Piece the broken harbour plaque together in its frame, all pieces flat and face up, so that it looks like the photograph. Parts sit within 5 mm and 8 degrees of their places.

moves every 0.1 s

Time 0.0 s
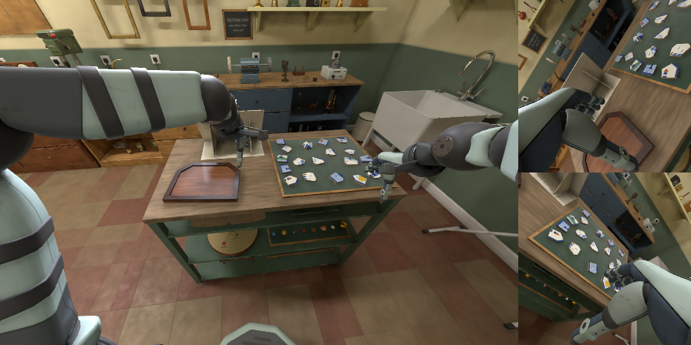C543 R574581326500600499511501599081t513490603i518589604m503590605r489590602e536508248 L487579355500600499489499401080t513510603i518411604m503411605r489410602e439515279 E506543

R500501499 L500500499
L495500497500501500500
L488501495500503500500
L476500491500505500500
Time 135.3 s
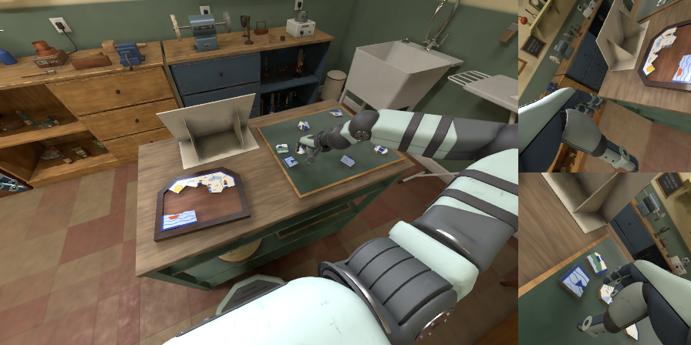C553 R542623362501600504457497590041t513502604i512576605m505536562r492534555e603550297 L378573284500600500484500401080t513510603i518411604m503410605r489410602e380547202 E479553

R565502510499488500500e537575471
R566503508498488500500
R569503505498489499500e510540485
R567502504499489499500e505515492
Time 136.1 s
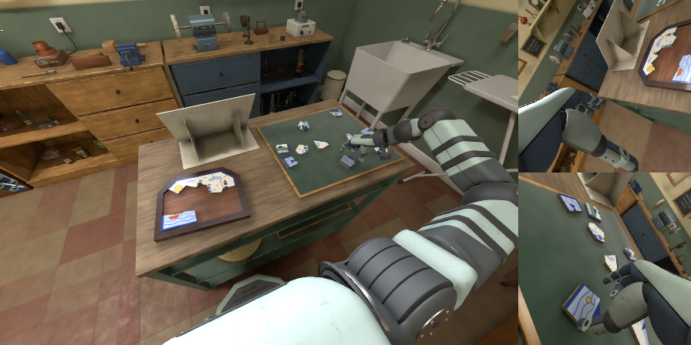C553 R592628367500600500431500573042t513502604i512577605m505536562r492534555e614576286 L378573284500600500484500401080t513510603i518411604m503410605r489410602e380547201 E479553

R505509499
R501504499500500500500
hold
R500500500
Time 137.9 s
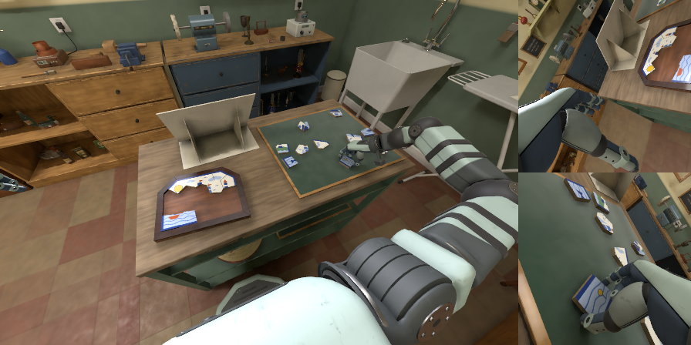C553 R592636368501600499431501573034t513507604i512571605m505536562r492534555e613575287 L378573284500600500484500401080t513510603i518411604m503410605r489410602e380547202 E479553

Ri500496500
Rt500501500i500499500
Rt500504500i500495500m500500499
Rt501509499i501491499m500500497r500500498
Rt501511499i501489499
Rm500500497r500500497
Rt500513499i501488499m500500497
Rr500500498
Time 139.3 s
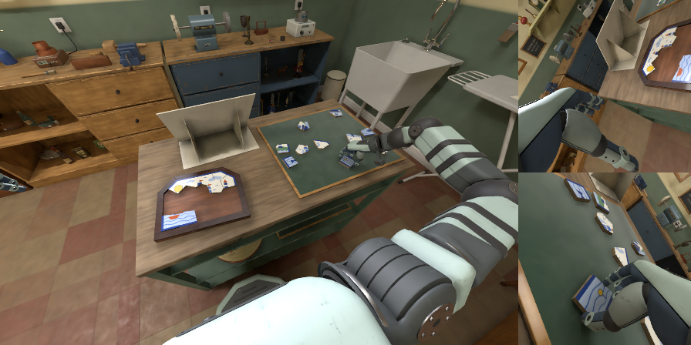C553 R592636368501600499431501573030t512510604i513568605m505537554r492534549e613575287 L378573284500600500484500401080t513510603i518411604m503410605r489410602e380547202 E479553

Rm500501499r500501499
hold
hold
R500493499500499501500
R499484499t501512499m500500499r500501499
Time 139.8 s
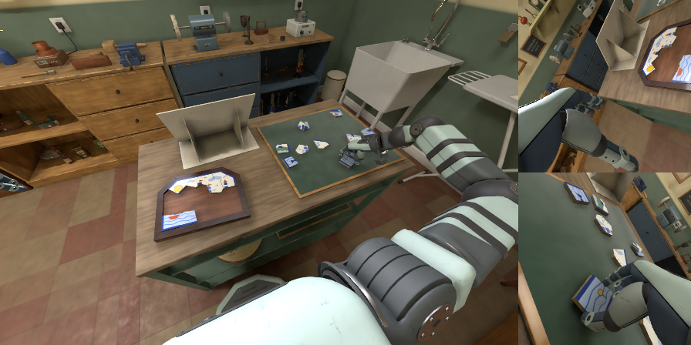C553 R592634368500600499431501572031t512510604i513568605m505538553r492535548e613575287 L378573284500600500484500401080t513510603i518411604m503410605r489410602e380547202 E479553

R489475502501497500500
R475472504500495500500
R456478509500492501500
R442489512500490502500
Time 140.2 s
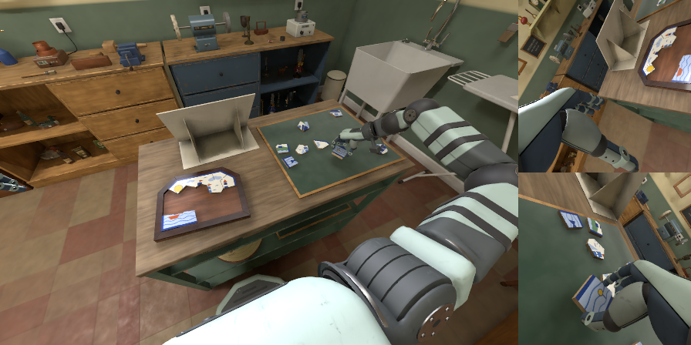C553 R578624371499600500424500565031t513510604i513568605m505538552r492536547e611568291 L378573284500600500484500401080t513510603i518411604m503410605r489410602e380547202 E479553

R436496512500489502500e480476525
R434499510500488502500e476482528
R433500506500487502500
R433501503500487502500
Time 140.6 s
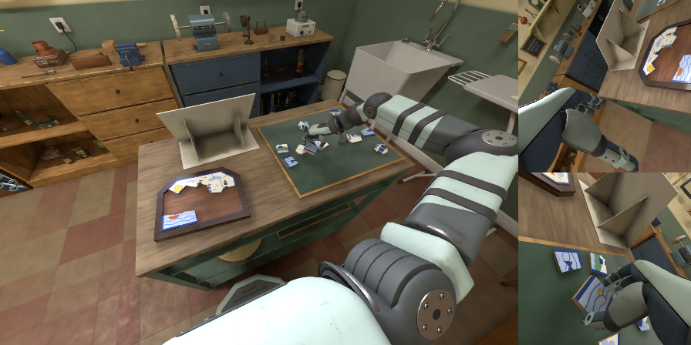C553 R549623375497600498414498550031t513510604i513568605m505538552r492536547e601558303 L378573284500600500484500401080t513510603i518411604m503410605r489410602e380546201 E479553

R434500498500487503500
R434500493501487503500
R435500488501486503500
R437500483501486503500
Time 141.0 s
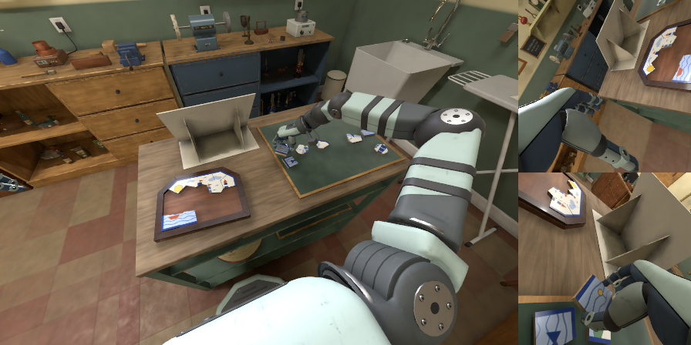C553 R519623372494600497405495531031t513510604i513568605m505538552r492536547e588554313 L378573284500600500484500401080t513510603i518411604m503410605r489410602e380546201 E479553

R439500477501486503500e475499515
R441500472501486503500e475500514
R444500466501486502500e475498512
R446500461501487502500
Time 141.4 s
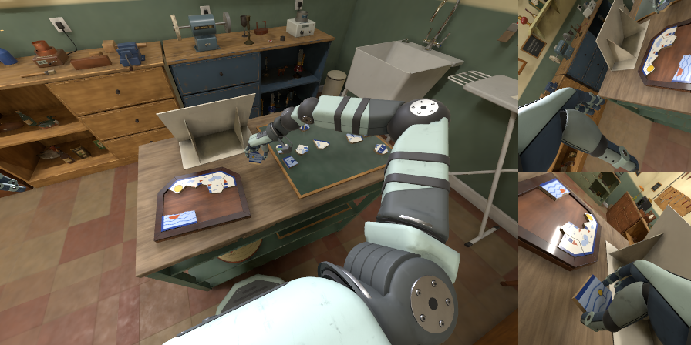C553 R493623358491600497401491510031t513510604i513568605m505538552r492536547e577553319 L378573284500600500484500401080t513510603i518411604m503410605r489410602e380546201 E479553

R450501456501487503500
R454500453501487503500
R457500450501487503500
R460501447501488502500e476499506
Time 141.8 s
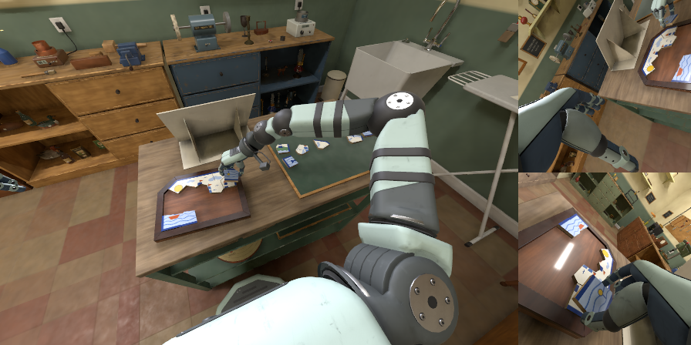C553 R473623338488599496401487491031t513510604i513568605m505538552r492536547e566551323 L378573284500600500484500401080t513510603i518411604m503410605r489410602e380546201 E479553

R463501445501488502500e475501506
R466502445501488503500
R470505450501490503500
R476508459501492502500
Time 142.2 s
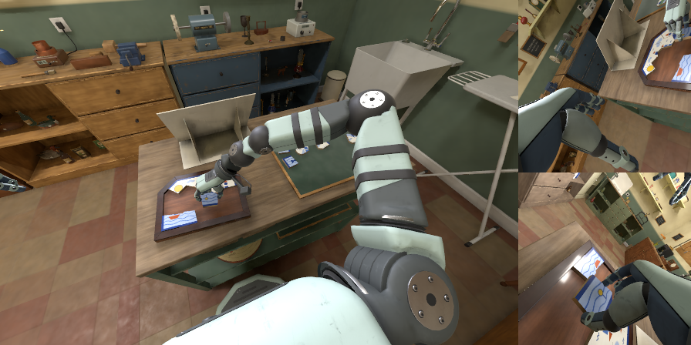C553 R460624317486599496404485476031t513510604i513568605m505538552r492536547e554552325 L378573284500600500484500401080t513510603i518411604m503410605r489410602e381546202 E479553

R484511474501495501500
R493514486500497500500
R498509495
R501503499500500501500
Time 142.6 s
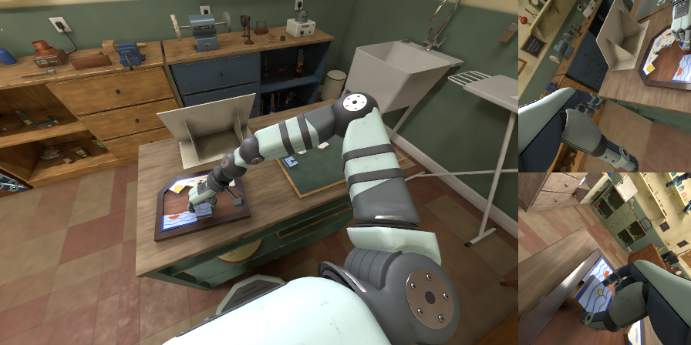C553 R455628310485599495406484471031t513510604i513568605m505538552r492536547e548554326 L378573284500600500484500401080t513510603i518411604m503410605r489410602e381547201 E479553

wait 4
R501501500
hold
hold
hold
R501503501
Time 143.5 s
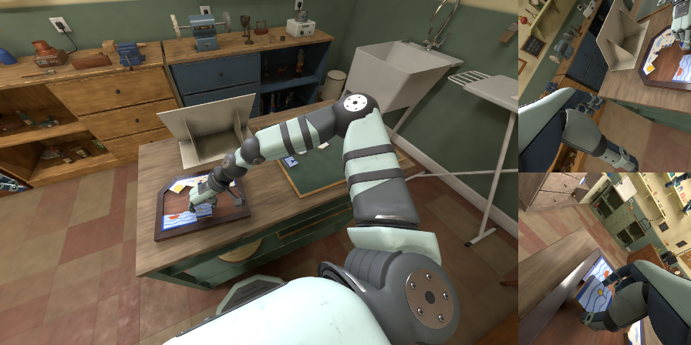C553 R455629310485599495406484471031t513510604i513568605m505538552r492536547e548554326 L378573284500600500484500401080t513510603i518411604m503410605r489410602e381547202 E479553

R501505501499501499500
R500506501
R500506500
R501507499
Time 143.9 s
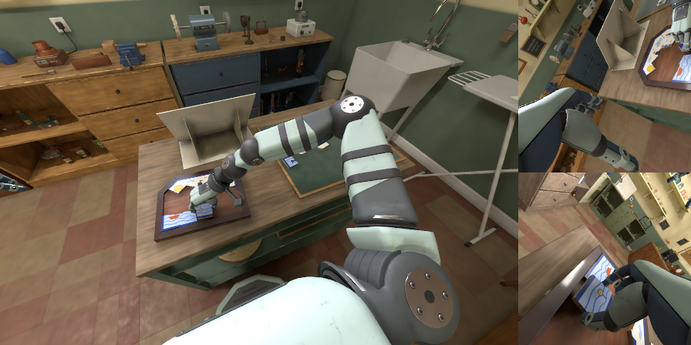C553 R455631310486599494405485472031t513510604i513568605m505538552r492536547e548555326 L378573284500600500484500401080t513510603i518411604m503410605r489410602e381547201 E479553

R501507499
R501507499
R500506499
R500504498
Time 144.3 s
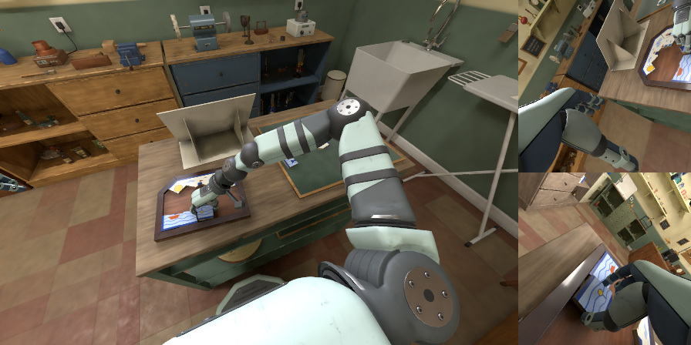C553 R455634310486599494405485472031t513510604i513568605m505538552r492536547e547557327 L378573284500600500484500401080t513510603i518411604m503410605r489410602e381547201 E479553

R500502497
R500501497
hold
hold
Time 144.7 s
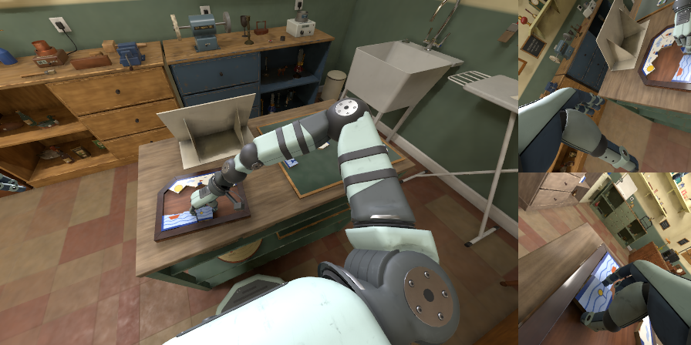C553 R454634309486599494405485472031t513509605i513569606m505538552r492536547e546557327 L378573284500600500484500401080t513510603i518411604m503410605r489410602e381547201 E479553

hold
Rt501506500i501494500
Rt500499500i500499500
Ri500501500
hold
Rt500499500i500501500
Ri500501500
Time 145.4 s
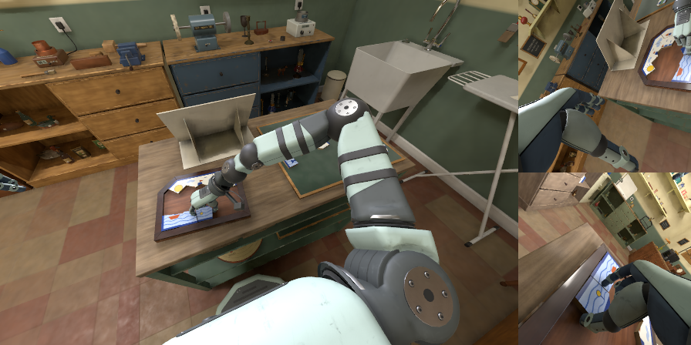C553 R454634309486599494405485472034t512508604i513570606m505538552r492536547e546557327 L378573284500600500484500401080t513510603i518411604m503410605r489410602e381547202 E479553

Rt500496500i500504500m500500501
Rm500499505r500499504
Rt500498500m500498506
Rm500499506r500500505
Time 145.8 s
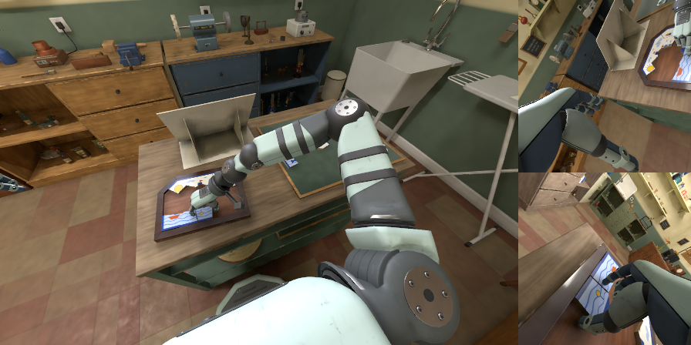C553 R454634309486599494405485472038t512504605i513574606m505536557r492535550e546557327 L378573284500600500484500401080t513510603i518411604m503410605r489410602e381547202 E479553

Rm500500505r500499505
Rm500501504
hold
Rr500500501
hold
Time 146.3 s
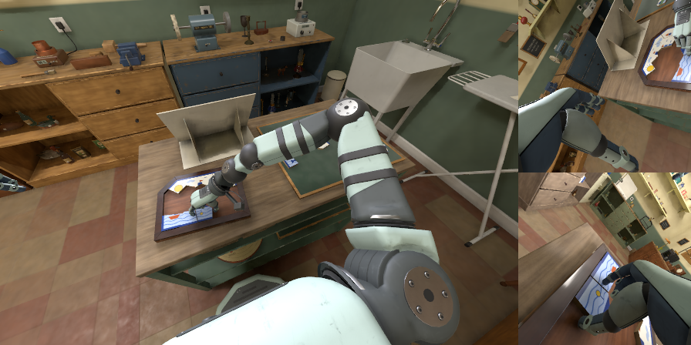C553 R454634310486599494405485472038t512504605i513574606m505537562r492534555e546557327 L378573284500600500484500401080t513510603i518411604m503410605r489410602e381547202 E479553

R501497499501500500500
R500489499501500499500
R505481504501503498500
R513475513500508496500
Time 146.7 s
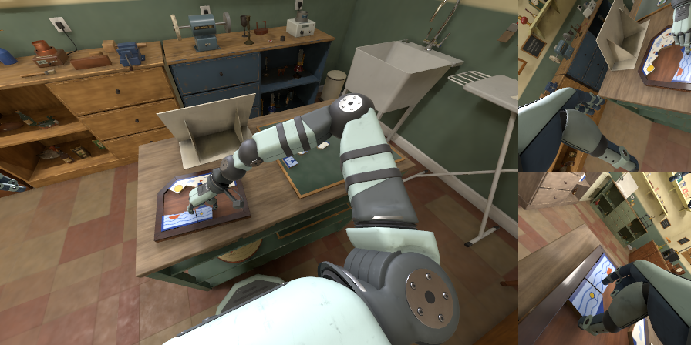C553 R455629310487599496405487473038t512504605i513574606m505537562r492534555e548553326 L378573284500600500484500401080t513510603i518411604m503410605r489410602e381547201 E479553

R524479526499514496500t500499500i500501500e526486494
R534489538499520497500e536495495
R540497543499523497500i500501500e539499494
R543500543499524498500t500499500i500501500
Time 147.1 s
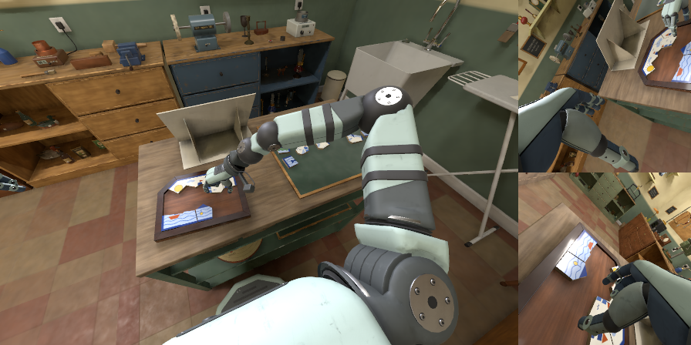C553 R468623326492600497400492501039t512504605i513575606m505537562r492534555e561549323 L378573284500600500484500401080t513510603i518411604m503410605r489410602e380546201 E479553

R544501542499525498500t500499500i500501500
R546500540499525497500
R548500538499525497500t500499500i500501500
R549501536499525498500
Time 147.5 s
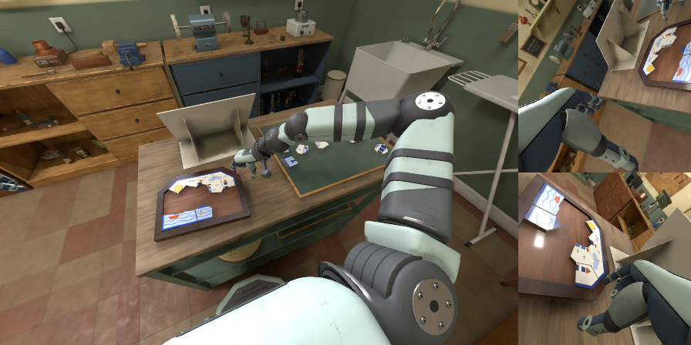C553 R489623344495600498408496538041t513503605i512576606m505537562r492534555e577549318 L378573284500600500484500401080t513510603i518411604m503410605r489410602e381546202 E479553

R550501533500525498500t500499500i500501500e530508487
R552500531500525498500t500499500i500501500e528508486
R554501529500524498500t500499500i500501500
R554501527500524498500t500499500i500501500
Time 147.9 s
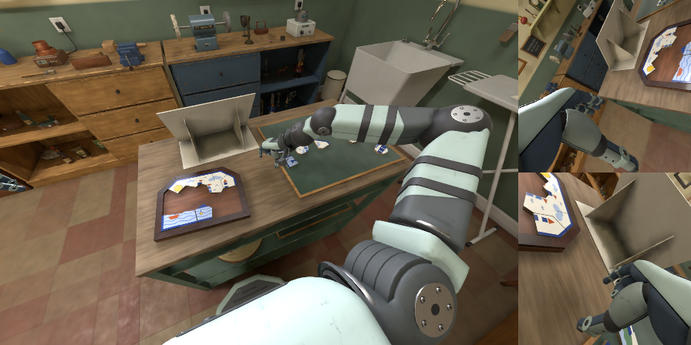C553 R508623356496600499425498566042t513502605i512577606m505537562r492534555e590553311 L378573284500600500484500401080t513510603i518411604m503410605r489410602e380546202 E479553

R551504524500523498500t500499500i500501500
R544508520501520498500
R532513514501514498500
R518516507500508499500
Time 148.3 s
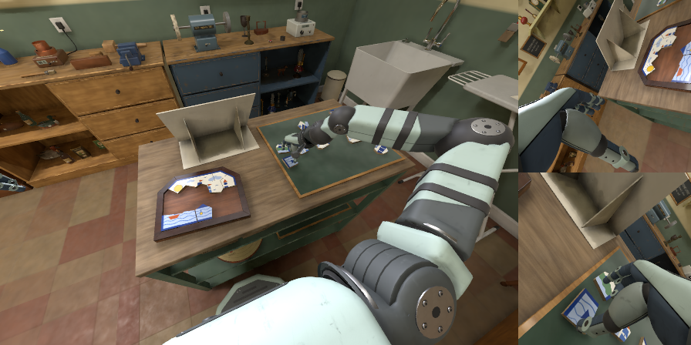C553 R530626367499600500452499587044t513501604i512577606m505537562r492534555e596556307 L378573284500600500484500401080t513510603i518411604m503410605r489410602e380546202 E479553

R507513502
R502507500
hold
hold
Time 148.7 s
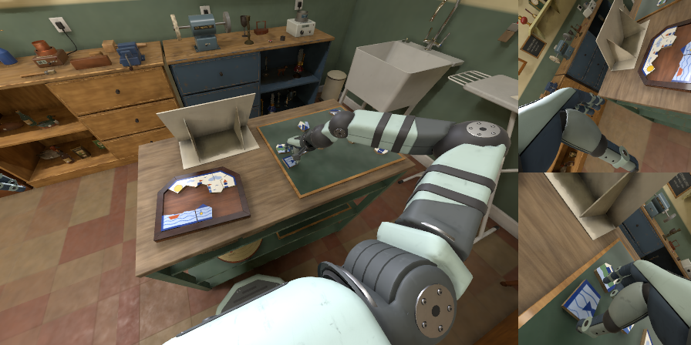C553 R532630368500600500454500589044t513501604i512577606m505537562r492534555e596557307 L378573284500600500484500401080t513510603i518411604m503410605r489410602e380546202 E479553

R500500499
hold
hold
R499500498
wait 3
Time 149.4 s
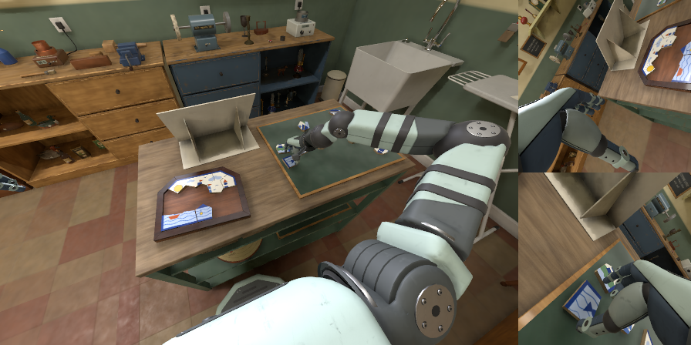C553 R532630367500600500454500589044t513501604i512577606m505537562r492534555e596557307 L378573284500600500484500401080t513510603i518411604m503410605r489410602e380546202 E479553

R500505500
R500509500500500499500
R500513499
R500515499t500501500
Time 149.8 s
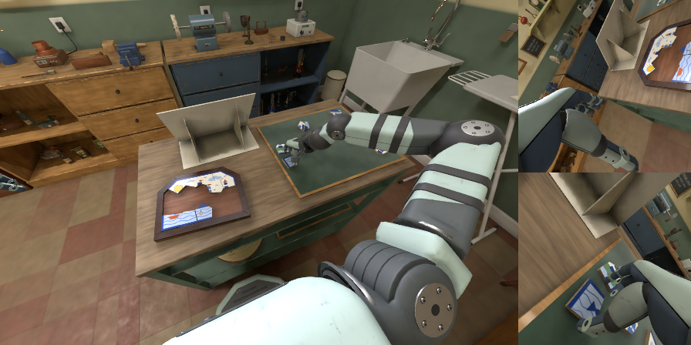C553 R532633368501600500454500589044t513501604i512577606m505537562r492534555e595557308 L378573284500600500484500401080t513510603i518411604m503410605r489410602e380546202 E479553

R500511499t500503500i500498500
R500506499t500508501i500493501m500500499r500500499
Rt500499500i500501500m500500501r500500501
R501501499t500503500i500498500m500499500r499500500
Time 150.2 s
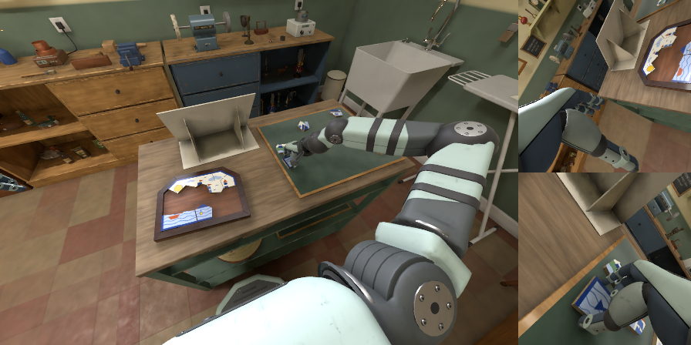C553 R532636367500600500454500589038t513505605i512574606m505537562r492534555e595558309 L378573284500600500484500401080t513510603i518411604m503410605r489410602e380546202 E479553

Rt500498499i500503499m500500501r500500501
Rt500503500i500498500
Rt500503500i500497500
Rt500505500i500496500
R500501500
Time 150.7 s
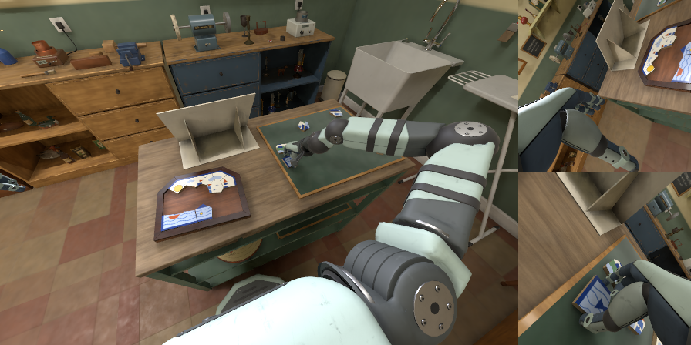C553 R532636367500600500454500589034t513508605i512572606m505537563r492534556e595558309 L378573284500600500484500401080t513510603i518411604m503410605r489410602e380546202 E479553

Rt500503500i500497500
Rt500499500i501500500
Rt500504500i500495500m500500499r500500499
Rt501509499i501491499m500500497r500500497
Rt501511499i501489499
Rm500500497
Rt500513499i500488499m500500497r500500498
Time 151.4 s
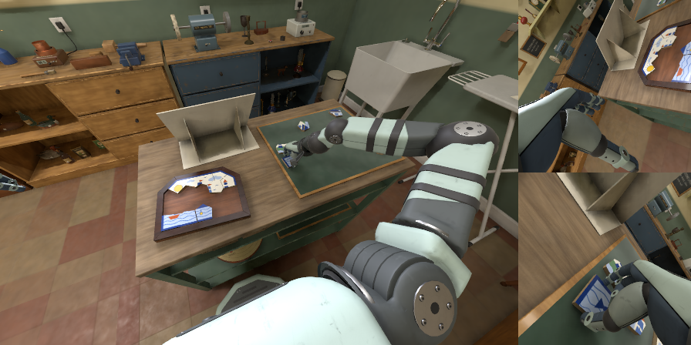C553 R532636368500600500454500589032t513509604i513570605m505537560r492534553e595558309 L378573284500600500484500401080t513510603i518411604m503410605r489410602e380546202 E479553

Rr500500498
Rm500500497r500500498
hold
R501499499i502488499m500500497r500500498
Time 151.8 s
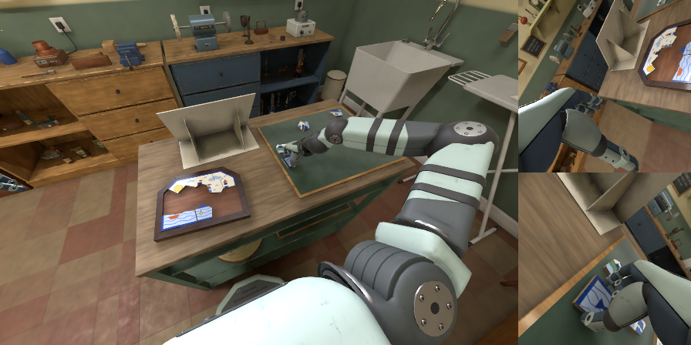C553 R532636368500600500454500589031t513510605i512570605m505537556r492534551e595558309 L378573284500600500484500401080t513510603i518411604m503410605r489410602e380546202 E479553

R501494498
R500488498499500500500
R500479499m500501498r500501498e502495497
R500474499
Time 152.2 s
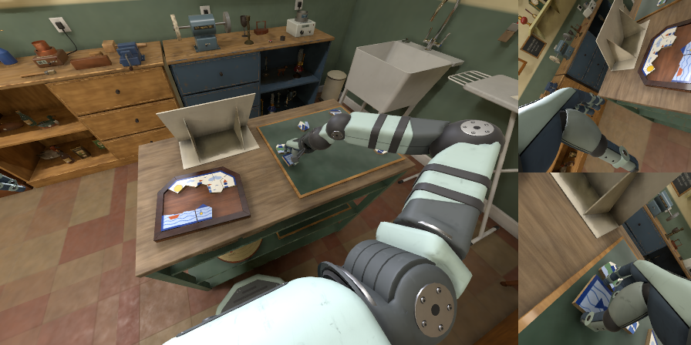C553 R532631367500600499454501589031t512510605i513570605m505537554r492534549e596557308 L378573284500600500484500401080t513510603i518411604m503410605r489410602e380546202 E479553

R500477499
R500484499
R500492499r500501499
hold
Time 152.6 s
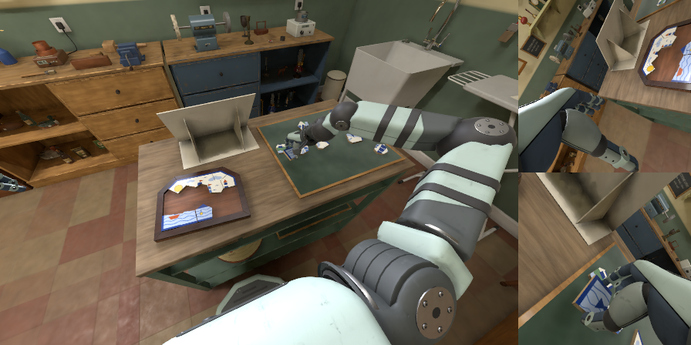C553 R532623367501600499454501589032t512510605i513570605m505538553r492535547e596555307 L378573284500600500484500401080t513510603i518411604m503410605r489410602e380547202 E479553

R501500499
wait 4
R501501500
hold
hold
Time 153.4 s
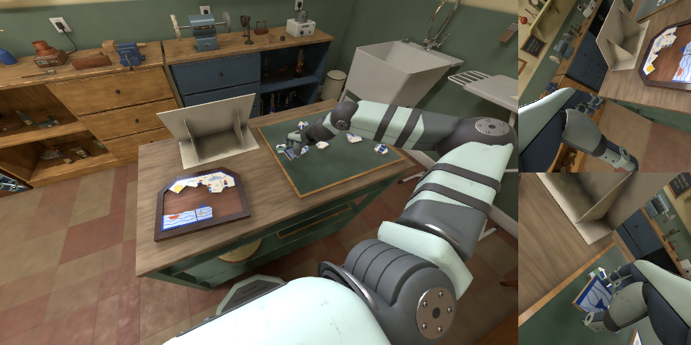C553 R532623367501600499454501589032t512510605i513570605m505538553r492536547e596555307 L378573284500600500484500401080t513510603i518411604m503410605r489410602e380546202 E479553

hold
B499498503
B497491511
B494482524
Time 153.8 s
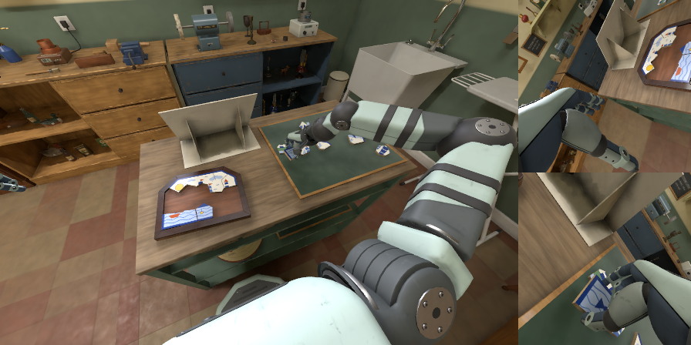C553 R532623367501600499454501589032t512510605i513570605m505538553r492536547e597555306 L378574284500600500484500401080t513510603i518411604m503410605r489410602e380546203 E479553

B491472536
B489463547
R502501499t502512499i500488499 B487455557
B486450565
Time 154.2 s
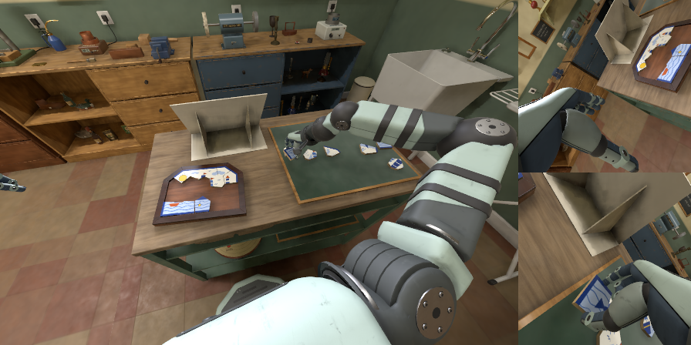C553 R532623367501600499454501589032t513510605i513570605m505538553r492536547e596555304 L378573284500600500484500401080t513510603i518411604m503410605r489410602e377547205 E479553

B485446570
B484443573
B484441575
B484442575
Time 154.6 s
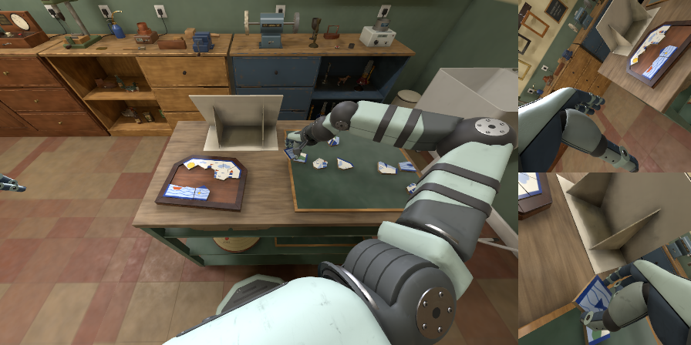C553 R532623367501600499454501589032t514509605i512570605m505538553r492536547e596555307 L378573284500600500484500401080t513510603i518411604m503410605r489410602e380547202 E479553

B485444571
B485448566
Rt499513498 B487454559
B489462550
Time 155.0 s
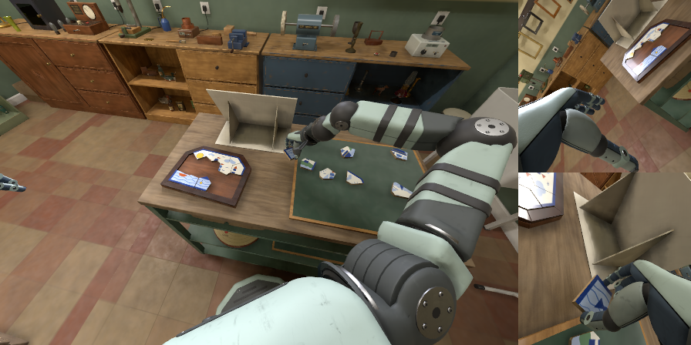C553 R532623367500600499454501589032t513510604i512570605m505538553r492536547e595555305 L378573284500600500484500401080t513510603i518411604m503410605r489410602e377547204 E479553

B491470540
B493479528
B496488515
hold
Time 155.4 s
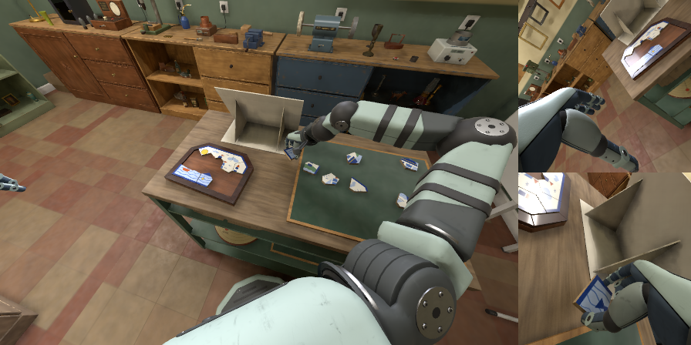C553 R532624367500600499454501589032t512510604i512570605m505538553r492536547e595555307 L378573284500600500484500401080t513510603i518411604m503410605r489410602e380547202 E479553

hold
hold
hold
hold
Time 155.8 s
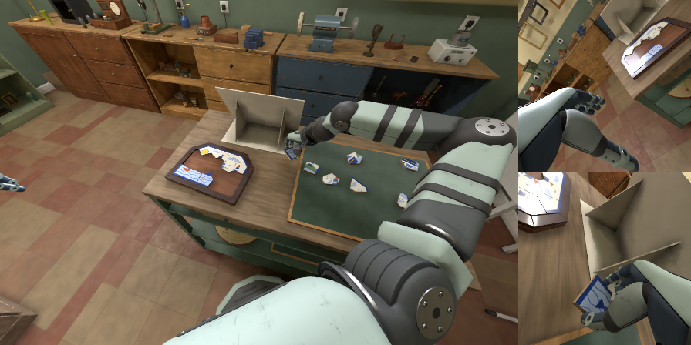C553 R532623367501600499454501589032t512510604i512570605m505538553r492536547e596555307 L378573284500600500484500401080t513510603i518411604m503410605r489410602e380547202 E479553

hold
hold
R496500498500496500500
R491500497500491500500
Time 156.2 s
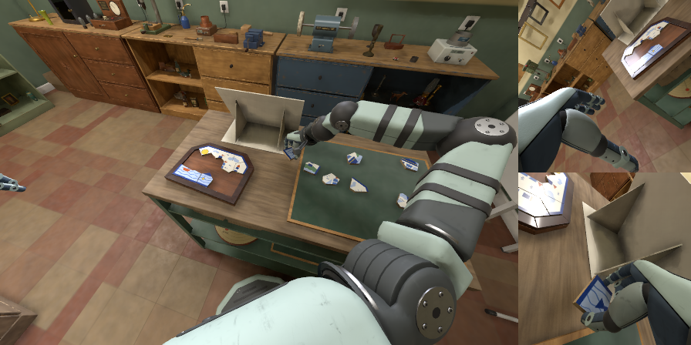C553 R531623367501600499452501588032t512510604i512570605m505538553r492536547e596555307 L378573284500600500484500401080t513510603i518411604m503410605r489410602e380546202 E479553

R484500496500485500500
R477500495499478501500
R471500493499472501500
R467500492499468502500
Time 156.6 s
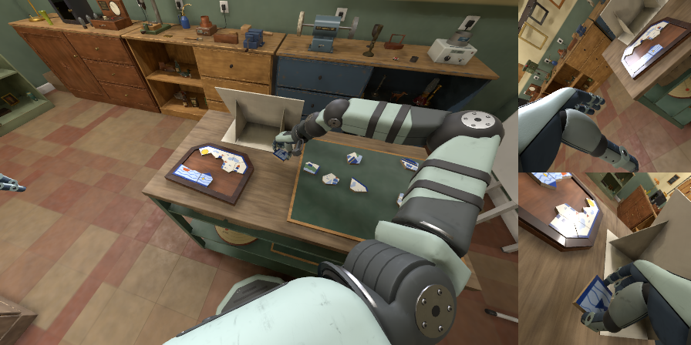C553 R521623365500600498427502568032t512510604i512570605m505538553r492536547e592553310 L378573284500600500484500401080t513510603i518411604m503410605r489410602e380546202 E479553

R466500491499466502500
R466500489499466502500
R466500487499466502500
R468500486499465502500
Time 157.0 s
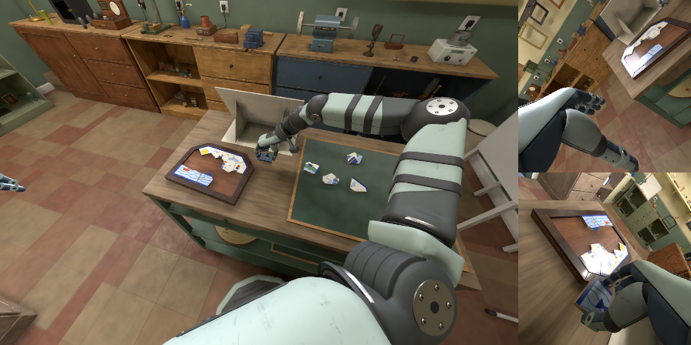C553 R504623360499600495401500516032t512510604i512570605m505538553r492536547e581551316 L378573284500600500484500401080t513510603i518411604m503410605r489410602e380546201 E479553

R469501484500465502500e467499515
R469501482500466503500
R470500480499466503500
R471500479499465503500
